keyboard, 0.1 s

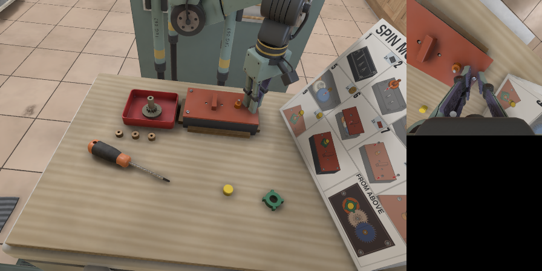R 161 436 472, 0 100 0, 86 0 51, 14. Base. Camera 516, 5 78 63, 100 -7 0

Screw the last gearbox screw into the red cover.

> a1 s1 q13
